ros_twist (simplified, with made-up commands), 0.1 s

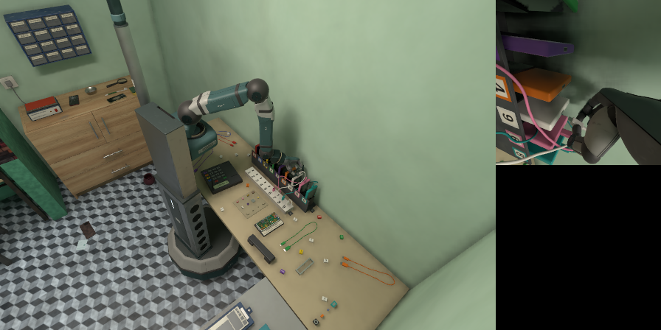R 388 -467 192, -6 -82 -56, 99 -10 3, 0, tips 17 35 105, 19 55 108, 7 45 63. Base. Camera -494 -890 1249, 50 47 -73, 69 -72 1

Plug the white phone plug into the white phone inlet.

twist: {linear: {x: 0.011, y: 0.002, z: -0.016}, angular: {x: 0.02, y: -0.03, z: 0.04}}
gripper: {position: 0.000}
thumb: {thumb_x: 0.000, thumb_y: 0.000, thumb_z: 0.000}
index: {index_x: 0.000, index_y: 0.000, index_z: 0.000}
middle: {middle_x: 0.000, middle_y: 0.000, middle_z: 0.000}
cmd_vel: {linear: {x: 0.000, y: 0.000}, angular: {z: 0.00}}
